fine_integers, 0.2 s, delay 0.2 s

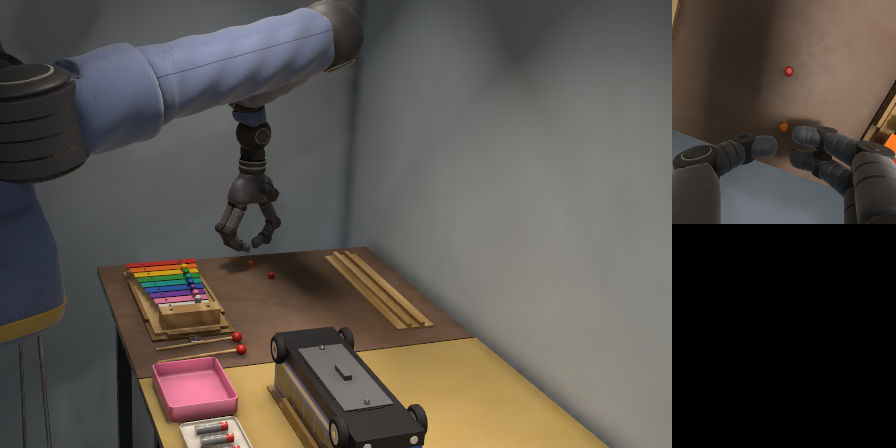R 810 103 46, -2 0 -100, -99 15 2, 15, tips 0 -19 159, 15 18 160, -15 18 160. Base. Camera -524 -1239 719, 74 60 -31, 65 -76 6
81024,10330,4552,20444,-23679,-158,1493,0,-1947,15866,1517,1841,15998,-1517,1751,15987,0,0,0

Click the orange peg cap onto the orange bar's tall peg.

81240,10259,3580,20500,-23747,-29,1480,0,-1935,15866,1517,1876,15930,-1517,1775,16003,4,5,3
